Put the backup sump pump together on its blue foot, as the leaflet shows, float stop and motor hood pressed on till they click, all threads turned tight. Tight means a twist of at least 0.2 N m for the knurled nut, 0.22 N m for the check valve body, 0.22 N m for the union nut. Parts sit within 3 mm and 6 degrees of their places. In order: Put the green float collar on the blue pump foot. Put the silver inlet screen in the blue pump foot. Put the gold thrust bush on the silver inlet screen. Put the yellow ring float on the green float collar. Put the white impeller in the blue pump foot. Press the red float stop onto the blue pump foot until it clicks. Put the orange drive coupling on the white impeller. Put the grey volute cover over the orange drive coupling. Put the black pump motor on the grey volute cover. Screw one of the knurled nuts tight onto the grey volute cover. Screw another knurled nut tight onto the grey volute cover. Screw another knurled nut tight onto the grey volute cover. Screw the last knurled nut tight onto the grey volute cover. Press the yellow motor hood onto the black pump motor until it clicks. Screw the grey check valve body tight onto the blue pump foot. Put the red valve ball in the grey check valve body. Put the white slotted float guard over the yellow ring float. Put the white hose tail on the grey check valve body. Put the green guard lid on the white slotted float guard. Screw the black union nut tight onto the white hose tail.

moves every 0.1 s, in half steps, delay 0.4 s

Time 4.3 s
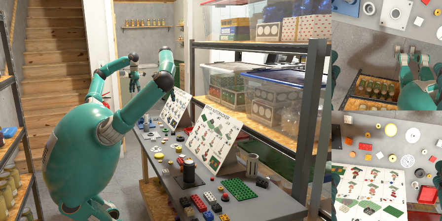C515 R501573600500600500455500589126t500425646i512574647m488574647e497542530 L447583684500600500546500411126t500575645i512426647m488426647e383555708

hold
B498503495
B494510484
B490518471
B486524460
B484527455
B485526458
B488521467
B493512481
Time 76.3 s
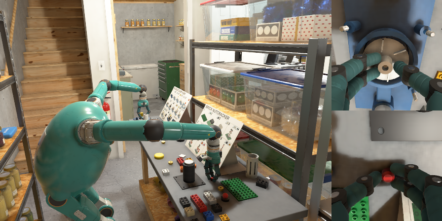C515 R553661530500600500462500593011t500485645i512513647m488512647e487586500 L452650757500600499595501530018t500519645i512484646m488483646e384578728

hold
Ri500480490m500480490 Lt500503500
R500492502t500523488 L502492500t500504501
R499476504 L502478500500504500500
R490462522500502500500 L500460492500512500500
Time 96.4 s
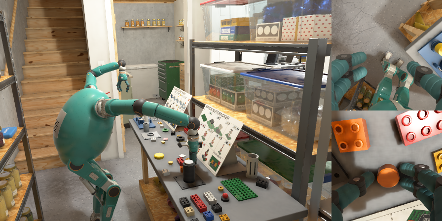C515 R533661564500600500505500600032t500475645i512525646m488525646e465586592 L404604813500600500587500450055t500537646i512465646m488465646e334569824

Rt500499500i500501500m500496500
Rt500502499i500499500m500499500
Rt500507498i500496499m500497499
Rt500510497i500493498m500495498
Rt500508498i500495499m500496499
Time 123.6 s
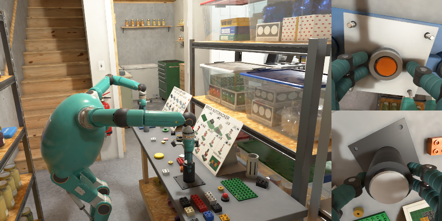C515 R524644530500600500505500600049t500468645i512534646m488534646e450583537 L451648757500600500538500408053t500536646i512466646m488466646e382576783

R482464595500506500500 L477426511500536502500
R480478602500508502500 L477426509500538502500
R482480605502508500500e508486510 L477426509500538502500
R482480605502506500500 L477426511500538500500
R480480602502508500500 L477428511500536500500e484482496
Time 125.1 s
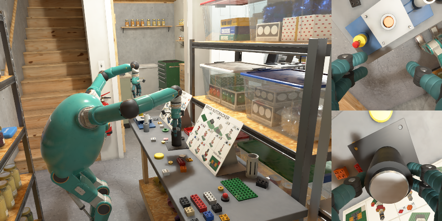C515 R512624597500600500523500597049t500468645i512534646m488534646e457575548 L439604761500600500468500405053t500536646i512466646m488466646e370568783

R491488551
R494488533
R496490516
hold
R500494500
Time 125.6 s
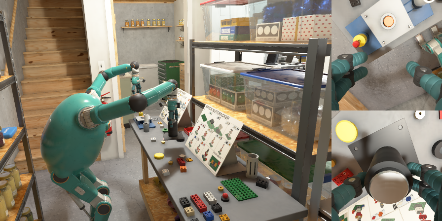C515 R508620622500600500529500596049t500468645i512534646m488534646e465571562 L439604761500600500468500405053t500536646i512466646m488466646e370568783

hold
hold
B499503502
B498508505
B498514508
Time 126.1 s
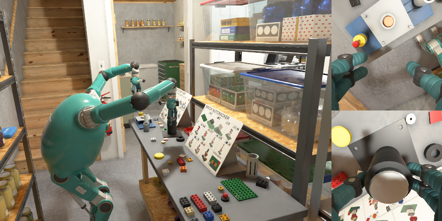C515 R507619626500600500529500596049t500468645i512534646m488534646e466571565 L439604761500600500468500405053t500536646i512466646m488466646e370568783

B497519510
B495523513
B494527515
B494530517
R498494501 B493533519
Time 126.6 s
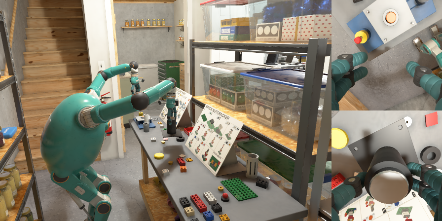C515 R506619631500600500528500596049t500468645i512534646m488534646e466571569 L436604765500600500470500405053t500536646i512466646m488466646e367568786

B493535520
B493536520
B493536520
B492536520
B493534520
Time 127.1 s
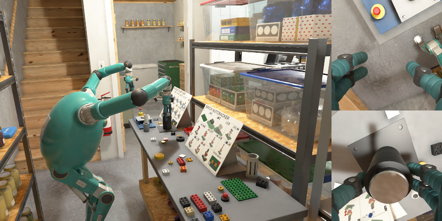C515 R499619653500600500522500598049t500468645i512534646m488534646e462571589 L421604783500600500475500403053t500536646i512466646m488466646e351568799

L498500500 B493532519
B494530517
B495526514
B496521512
B496517510
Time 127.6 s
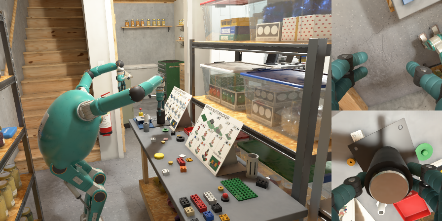C515 R488619681500600500515500599049t500468645i512534646m488534646e456571614 L400604805500600500483500401053t500536646i512466646m488466646e329568816

B497513507
B499507504
hold
hold
hold
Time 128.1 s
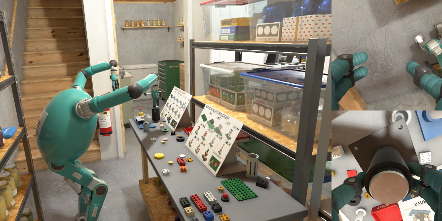C515 R479619700500600500509500600049t500468645i512534646m488534646e451571631 L385604818500600500488500401053t500536646i512466646m488466646e313568826

hold
hold
hold
hold
R493474513 Lt500497500i500502500m500502500
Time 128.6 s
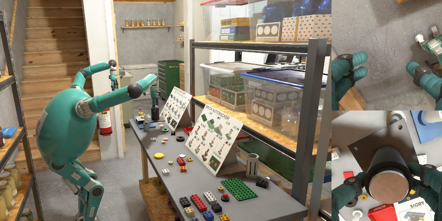C515 R478620702500600500509500600049t500468645i512534646m488534646e451571633 L383604820500600500489500401053t500536646i512466646m488466646e311568827

R484454529 Lt500489500i500510500m500511500
R468452560 Lt500492498i500506499m500506499
R457464582 Lt500498500i500502500m500502500
R451474595e500482581 Lt500498500i500501500m500501500
R451478597e495480585 Lt500487497i500509498m500510498
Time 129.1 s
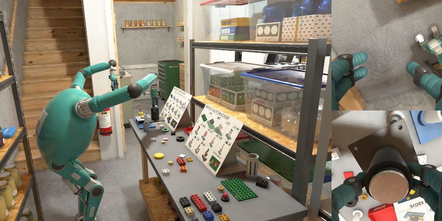C515 R478618703500600500509500600049t500468645i512534646m488534646e451571634 L383604820500600500489500401052t500535646i512466646m488466646e311568827

R451480597e490482588 Lt500497500i500503500m500503500
R453484595e486486589 Lt500495499i500504500m500504500
R455488598e481492592 Lt500487496i500511498m500511498
R455494596e477496591 Lt500502501i500500501m500500501
R459516589e477504583
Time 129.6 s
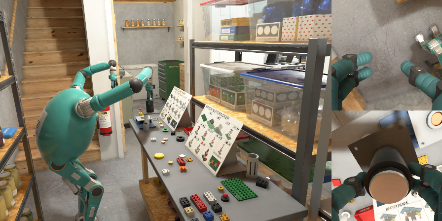C515 R467610725500600500509500600049t500468645i512534646m488534646e450566653 L383604820500600500489500401035t500526645i512474646m488473646e311568827

R464542578 Lt500510503
R477560550
R490564522
R499550506
R498534500
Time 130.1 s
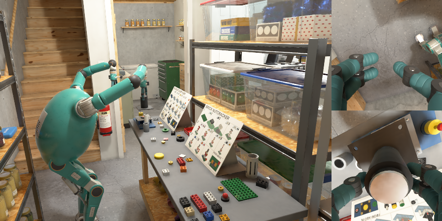C515 R454610751500600500509500600049t500468645i512534646m488534646e445565678 L383604820500600500489500401024t500520644i512479646m488479646e311568827

R498512500500500500500
hold
hold
hold
hold
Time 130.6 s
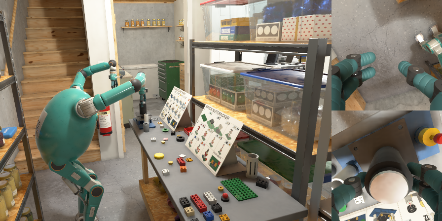C515 R451625758500600500509500600049t500468645i512534646m488534646e446572683 L383604820500600500489500401031t500525645i512477647m488477647e311568827

Rt500531489m500473492
R499496498
R500500494502498499500
R502504492
R502504492
R500504498e501500496
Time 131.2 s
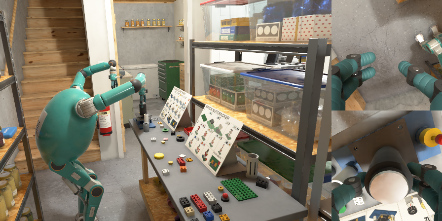C515 R451626758500600500509500600049t500468645i512534646m488534646e446572683 L383604820500600500489500401031t500525645i512477647m488477647e311568827

R500504500e500500500
R498504500e500498502
R498504500e500500500
R500502500e500500500
R498506500e502506500
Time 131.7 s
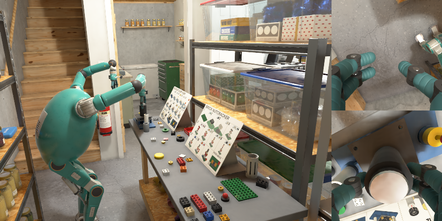C515 R451628756500600501508499600049t500468645i512534646m488534646e447573681 L383604820500600500489500401031t500525645i512477647m488477647e311568827

R498504500e500500498
R498504500
R500502500
R500500500
R500494500
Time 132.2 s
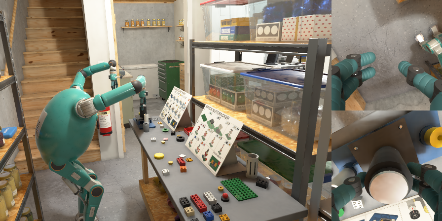C515 R451631757500600501508499600049t500468645i512534646m488534646e447574681 L383604820500600500489500401031t500525645i512477647m488477647e311568827

hold
hold
hold
hold
hold
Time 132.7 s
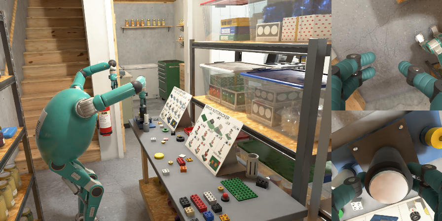C515 R451632757500600501508499600049t500468645i512534646m488534646e447574681 L383604820500600500489500401031t500525645i512477647m488477647e311568827

R498500500t500520495i500483497m500483496
Rt500503500i500497500m500497500
Rt500499500i500501500m500501500
Rt500498500i500502500m500502500
Rt500497500i500503500m500503500
Rt500495500i500505500m500504500
Rt500494500i500504500m500504500
Rt500496500i500502500m500502500
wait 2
R500494498
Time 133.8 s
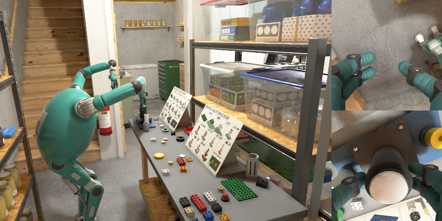C515 R451632757500600501508499600057t500463646i512538647m488538647e447574681 L383604820500600500489500401031t500525645i512477647m488477647e311568827

R500480500
R502458499500504500500
R505434489500514500500
R512428470500524500500
R522450439500530500500e508470442
R532484413500532500500e519482418
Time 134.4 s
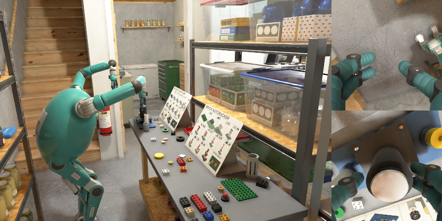C515 R451630756500600501508499600063t500459646i512540647m488539647e447574681 L383604820500600500489500401031t500525645i512477647m488477647e311568827

R535512404500532502500e522498406
R535530402498532501500e519508410
R535534404498532501500e513512408
R535534404500532500500e507512407
R535536404500532500500e502514410
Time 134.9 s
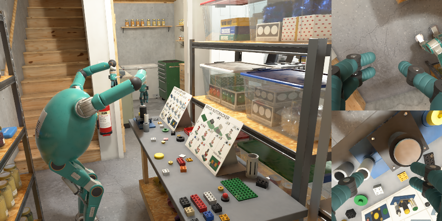C515 R456617744501600502529498596063t500459646i512540647m488539647e448567670 L383604820500600500489500401031t500525645i512477647m488477647e311568827

R535534404500532502500e497514415
R535536404498532501500
R534534406500532500500
R536534406500532500500
R536534406500530502500
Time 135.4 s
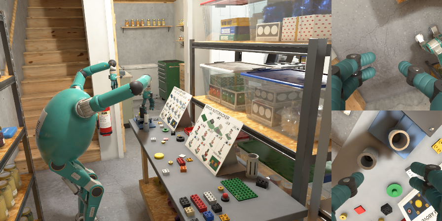C515 R466626718501600501557498582063t500459646i512540647m488539647e452570644 L383604820500600500489500401031t500525645i512477647m488477647e311568827

R535534404500530502500
R535534404498532500500
R534534406498532500500e471506443
R536534406500532500500
R536534406500532500500
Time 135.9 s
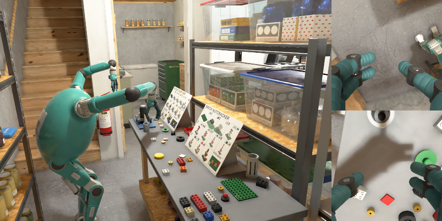C515 R476635692500600501579499562063t500459646i512540647m488539647e448575622 L383604820500600500489500401031t500525645i512477647m488477647e311568827

R534534407500530500500
R531528419500526500500
R524522436500520500500
R518516455
R511510472
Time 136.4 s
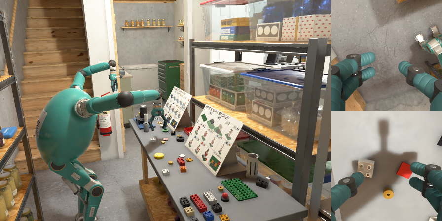C515 R485645665500600500594500535063t500459646i512540647m488539647e441578606 L383604820500600500489500401031t500525645i512477647m488477647e311568827

R505504489498500500500
R500500498
hold
hold
R501508496t500507500i500493500m500493500
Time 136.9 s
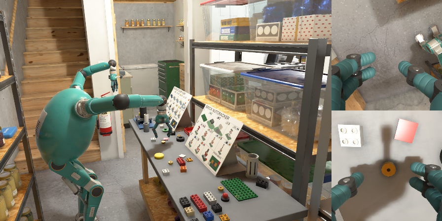C515 R491650650500600501598500522063t500459646i512540647m488539647e437580600 L383604820500600500489500401031t500525645i512477647m488477647e311568827

R501518494t500512500i500488500m500488500
R501528494t500512500i500488500m500488500
R500532498m500493500
R500532500t500509498i500493499m500493499
R500528500t500503500i500497500m500497500
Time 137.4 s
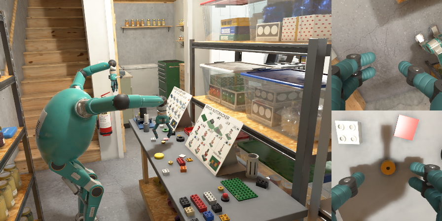C515 R492652649500600500598500521057t500462646i512537647m488537647e437580600 L383604820500600500489500401031t500525645i512477647m488477647e311568827

R500520500t500508498i500493499m500493499
R500512500t500518494i500485496m500485496
R500506500t500504499i500496499m500497499
Rt500494502i500503501m500503501
Rt500489504i500506502m500507502
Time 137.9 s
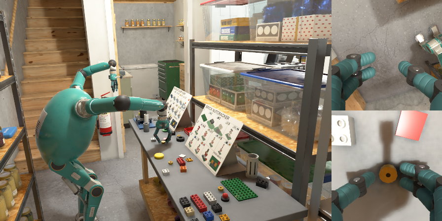C515 R492659648500600500598500522033t500475645i512526646m488525646e438581601 L383604820500600500489500401031t500525645i512477647m488477647e311568827

hold
Rt500503501i500497501m500497501
Ri500495500
Rt500507499m500495500
Rt500506500i500494500m500494500
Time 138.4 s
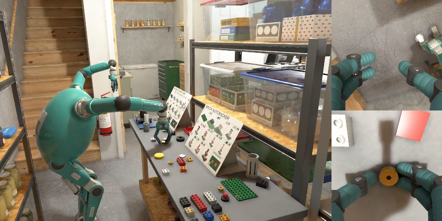C515 R492661648500600500598500522030t500475646i512523646m488523646e438582601 L383604820500600500489500401031t500525645i512477647m488477647e311568827

Rt500506500i500494500m500494500
Rt500505500m500494500
Rt500502499i500498499m500498499
Rt500505497i500496498m500496498
Rt500509496i500494497m500494497
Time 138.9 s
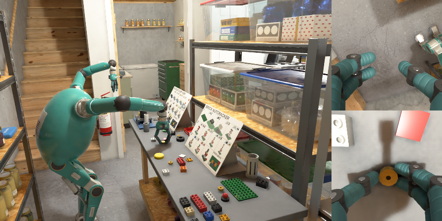C515 R492661648500600500598500522019t500482646i512518647m488518647e438582601 L383604820500600500489500401031t500525645i512477647m488477647e311568827

Rt500510496i500493497m500493497
R500498500
R500484500
R500464500
R502440500500494500500
R500420506500488500500
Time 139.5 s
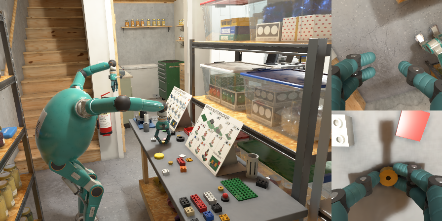C515 R492661648500600500598500522016t500483645i512516646m488516647e438582601 L383604820500600500489500401031t500525645i512477647m488477647e311568827

R489414528500484500500e497478505
R472422553500482500500
R459440572500480500500
R453456581500480500500
R449464588500482502500
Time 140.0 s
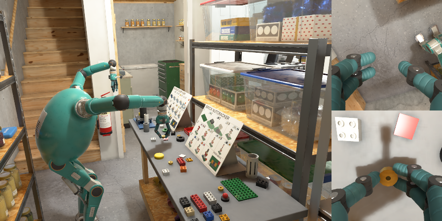C515 R492648649500600500597500526015t500483645i512516646m488516646e437580600 L383604820500600500489500401031t500525645i512477647m488477647e311568827

R449466588500482502500
R450470591500480500500e523478547
R448474590500480500500
R448478592500480500500
R450482593500482502500
